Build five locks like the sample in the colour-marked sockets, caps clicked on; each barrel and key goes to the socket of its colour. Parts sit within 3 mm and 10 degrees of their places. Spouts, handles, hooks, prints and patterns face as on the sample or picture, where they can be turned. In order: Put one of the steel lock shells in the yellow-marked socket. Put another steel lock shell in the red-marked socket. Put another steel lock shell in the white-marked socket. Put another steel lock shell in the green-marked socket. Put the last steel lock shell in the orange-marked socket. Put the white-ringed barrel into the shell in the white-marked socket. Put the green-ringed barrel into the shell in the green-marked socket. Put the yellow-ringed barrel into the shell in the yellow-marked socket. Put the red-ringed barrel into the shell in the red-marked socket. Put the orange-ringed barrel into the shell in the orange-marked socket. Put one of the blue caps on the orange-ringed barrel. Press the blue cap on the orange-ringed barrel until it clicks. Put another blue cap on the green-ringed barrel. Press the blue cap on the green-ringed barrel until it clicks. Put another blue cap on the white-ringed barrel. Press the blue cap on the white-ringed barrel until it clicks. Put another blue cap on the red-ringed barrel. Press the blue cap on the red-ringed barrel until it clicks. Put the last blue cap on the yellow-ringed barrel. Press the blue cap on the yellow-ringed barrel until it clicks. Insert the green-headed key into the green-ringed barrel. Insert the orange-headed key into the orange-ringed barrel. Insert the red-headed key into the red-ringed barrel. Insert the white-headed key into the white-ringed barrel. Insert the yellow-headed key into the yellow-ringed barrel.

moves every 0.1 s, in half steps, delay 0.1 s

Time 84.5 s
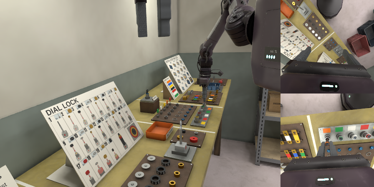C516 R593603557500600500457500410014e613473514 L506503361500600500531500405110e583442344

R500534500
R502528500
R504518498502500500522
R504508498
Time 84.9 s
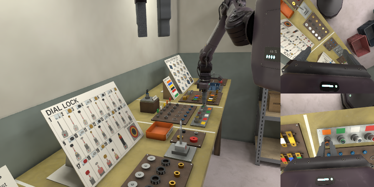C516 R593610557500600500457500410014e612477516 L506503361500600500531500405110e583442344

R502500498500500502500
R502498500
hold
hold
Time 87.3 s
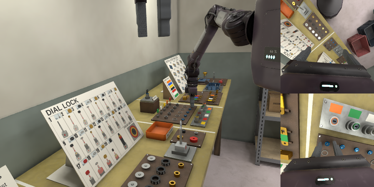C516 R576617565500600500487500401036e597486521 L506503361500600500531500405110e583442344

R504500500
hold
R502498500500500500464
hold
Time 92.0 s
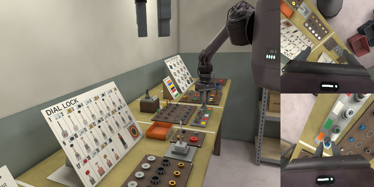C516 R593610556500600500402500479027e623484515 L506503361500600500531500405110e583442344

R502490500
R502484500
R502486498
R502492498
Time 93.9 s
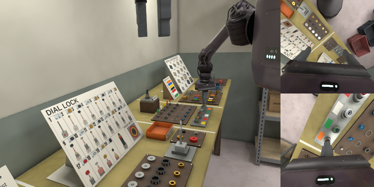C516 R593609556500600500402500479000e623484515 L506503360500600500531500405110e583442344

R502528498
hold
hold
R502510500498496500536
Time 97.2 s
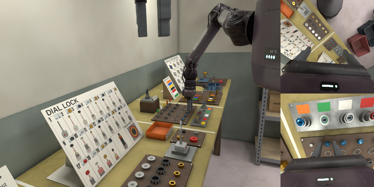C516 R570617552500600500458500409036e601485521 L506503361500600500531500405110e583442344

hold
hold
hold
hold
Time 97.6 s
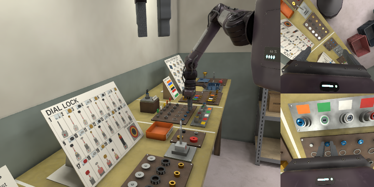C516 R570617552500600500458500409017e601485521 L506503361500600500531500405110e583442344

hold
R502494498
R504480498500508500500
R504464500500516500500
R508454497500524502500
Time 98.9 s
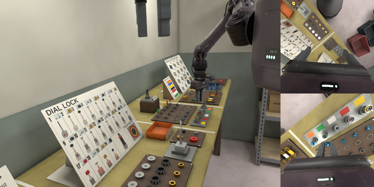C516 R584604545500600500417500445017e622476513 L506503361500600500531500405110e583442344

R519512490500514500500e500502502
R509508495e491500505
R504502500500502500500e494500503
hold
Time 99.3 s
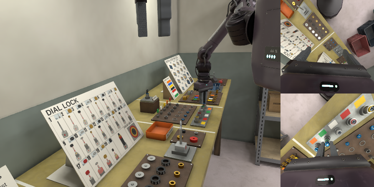C516 R587606544500600500413500450017e622476513 L506503361500600500531500405110e583442344

hold
R504510498
R504522498
R502522498
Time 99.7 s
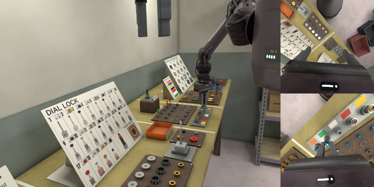C516 R587608544500600500413500450017e621478514 L506503361500600500531500405110e583442344

R504514500500500500510
R502506500
hold
hold
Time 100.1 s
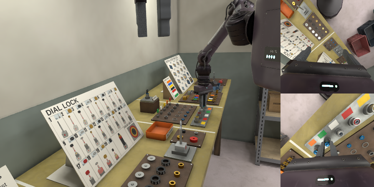C516 R587610544500600500413500450017e621479514 L506503361500600500531500405110e583442344

hold
hold
R502498498
hold
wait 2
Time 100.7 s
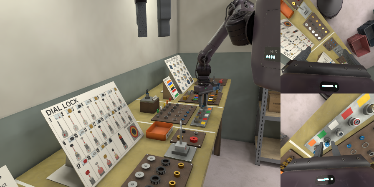C516 R587610544500600500413500450027e621479514 L506503361500600500531500405110e583442344

R502490500
R502484500
R504486498
R502490498
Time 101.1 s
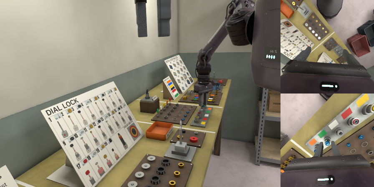C516 R587608544500600500413500450027e621478514 L506503361500600500531500405110e583442344

hold
hold
R504500500500500500473
hold
hold
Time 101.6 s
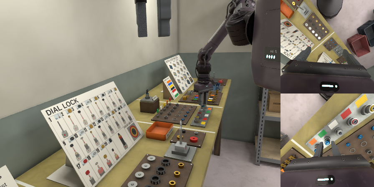C516 R587608544500600500413500450027e621477513 L506503361500600500531500405110e583442344

hold
hold
hold
hold
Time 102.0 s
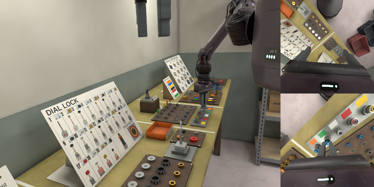C516 R587608544500600500413500450000e621477513 L506503361500600500531500405110e583442344

hold
hold
R502506498
R502516498
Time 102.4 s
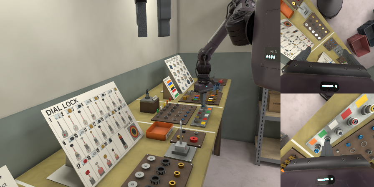C516 R587608544500600500413500450000e621478514 L506503361500600500531500405110e583442344

R502522500
R502524500
R500526500
hold
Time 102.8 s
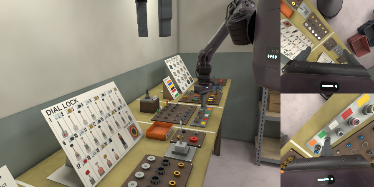C516 R587609544500600501413500450000e620479515 L507503360500600500531500405110e583442344

hold
hold
R502508500500498500536
R498492498500494500500
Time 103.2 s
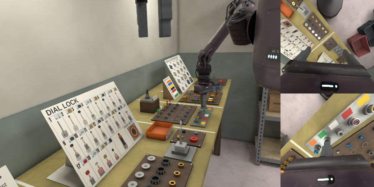C516 R587609544500600501413500450000e621479514 L507503360500600500531500405110e583443344

R479484496500490500500
R456480489500484500500
R435490482500476500500
R421504481500474500500
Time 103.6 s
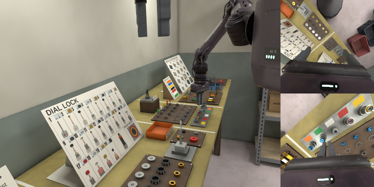C516 R578607542500600500420500439022e616477515 L506503361500600500531500405110e583442344

R426516485500476500500
R441522491500480500500
R465522496500486500500
R487518495500492502500
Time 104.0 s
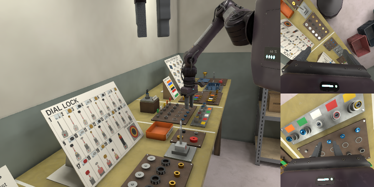C516 R564612540501600500431500428036e606482519 L506503361500600500531500405110e583442344

R500508496
hold
hold
R500500500
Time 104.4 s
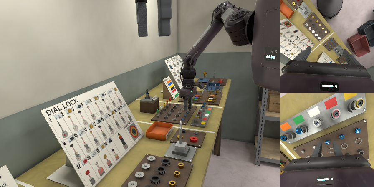C516 R564613539500600500432500427036e606483519 L507503361500600500531500405110e583442343

R500502500
R502510500
R504518500
R504516498
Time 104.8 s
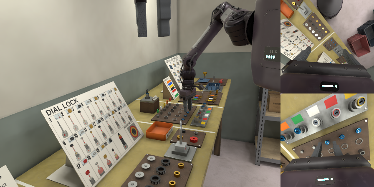C516 R564615540500600500432500427036e604484520 L506503361500600500531500405110e583442344

R502510498
R502506498
hold
R502498500
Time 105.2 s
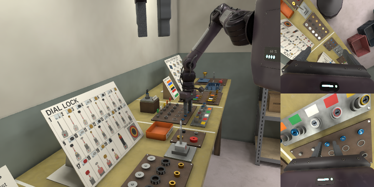C516 R564617539500600500431500427036e603485520 L506503361500600500531500405110e583442344

R502498500500500500464
hold
hold
hold
hold
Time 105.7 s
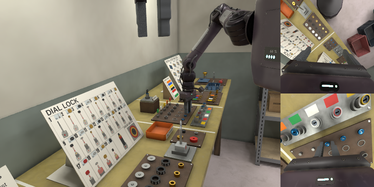C516 R564617540500600500431500427017e603485520 L506503361500600500531500405110e583442344

hold
R502492498
R504470498
R509448495
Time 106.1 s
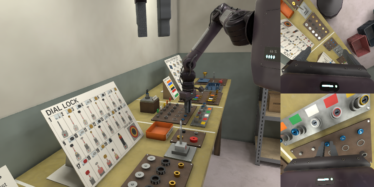C516 R564614539500600500432500427017e605484520 L506503361500600500531500405110e583442344

R529436486
R551438476
R566464466e553466471
R568494464e542482479
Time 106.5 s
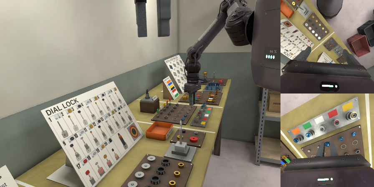C516 R573603535500600500431500427017e616474514 L506503361500600500531500405110e583442344

R549510476e517492490
R529514486e494498501
R513510494
hold
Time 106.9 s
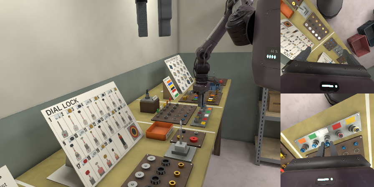C516 R581605531500600500432500427017e618473513 L506503361500600500531500405110e583442344

hold
hold
R504510498
R504522498
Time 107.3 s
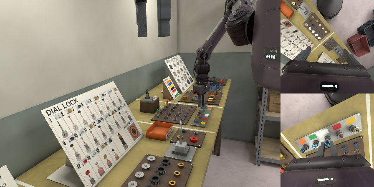C516 R581606531500600500431500427017e618473513 L506503361500600500531500405110e583442343

R502522498
R500516500500500500510
hold
hold
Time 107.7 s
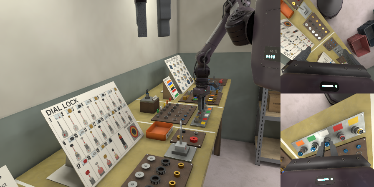C516 R581610531500600500431500427017e617475515 L506503361500600500531500405110e583442344

hold
hold
hold
hold
R502498498
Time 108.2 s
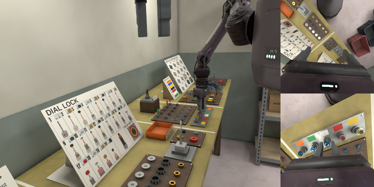C516 R581610531500600500431500427027e616476515 L506503361500600500531500405110e583442344

hold
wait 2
R502492500
R502484500
R504486498
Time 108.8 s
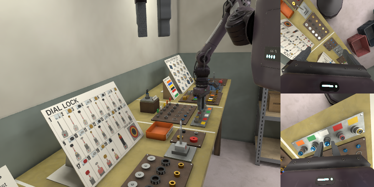C516 R581609531500600500431500427027e617475514 L506503361500600500531500405110e583442344

R504492498
hold
hold
R502498500500500500473
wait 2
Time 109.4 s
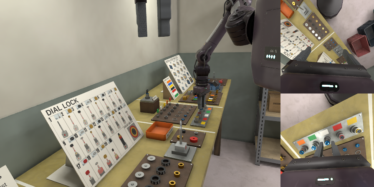C516 R581608531500600500431500427027e617474514 L506503361500600500531500405110e583442344

hold
hold
hold
hold
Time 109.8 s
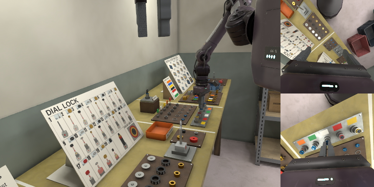C516 R581608531500600500431500427000e617474514 L506503361500600500531500405110e583442344

hold
R502500498
R502508498
R502516498
R502520500
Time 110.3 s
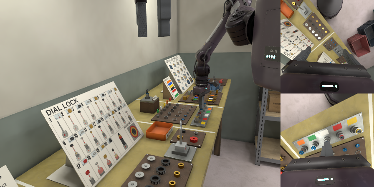C516 R581609531500600500431500427000e617475514 L506503361500600500531500405110e583442344

R504524500
R504526500
hold
hold
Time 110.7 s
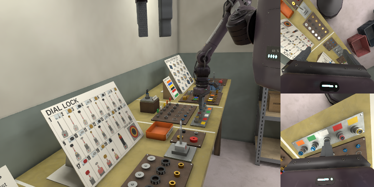C516 R581609531499600501431500427000e616476515 L507503360500600500531500405110e583442344

hold
R504508500500498500536
R500492498
R481484496
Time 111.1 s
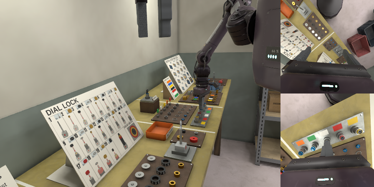C516 R581609531500600501432500427000e617475514 L506503361500600500531500405110e583443344

R459480491
R435490482
R421504481
R426516487
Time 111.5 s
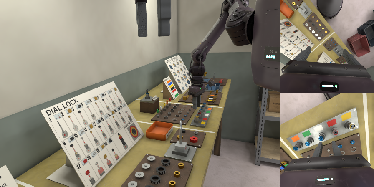C516 R569607529500600501432500427036e611477517 L507503361500600500531500405110e583442344

R441524491
R463522494
R485518496
R500508496500500500500
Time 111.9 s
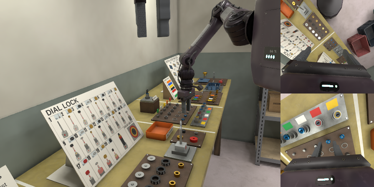C516 R558612527500600500432500427036e603483520 L506503361500600500531500405110e583442343

hold
hold
R502500500
hold
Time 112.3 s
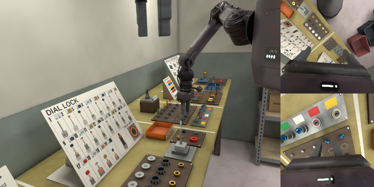C516 R558613527500600500432500427036e603483520 L506503361500600500531500405110e583442343

hold
R502508498
R504518498
R502518498
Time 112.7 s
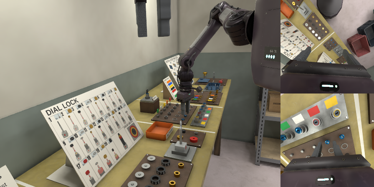C516 R558615527500600500432500427036e601484520 L506503361500600500531500405110e583442343

R502512500
R502506500
hold
hold
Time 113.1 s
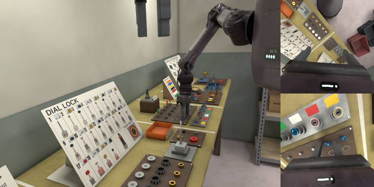C516 R558617527500600500432500427036e600485521 L506503361500600500531500405110e583442343

R502498498500500500464
hold
hold
hold
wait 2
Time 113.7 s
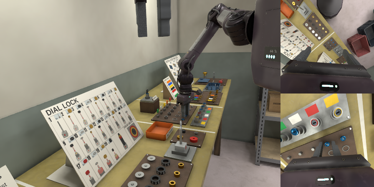C516 R557617527500600500432500427017e600485521 L506503361500600500531500405110e583442343

hold
hold
R504494500
R504480500500494500500e516496498
R504464498500484500500e519486494
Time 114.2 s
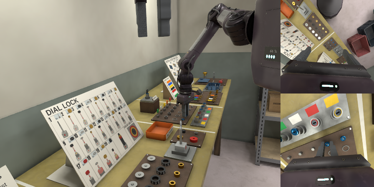C516 R558616527500600500433500426017e602484521 L506503361500600500531500405110e583442343

R507454495500476500500e519472490
R515450492500470500500e525468487
R523454489500468500500
R532466484500468500500
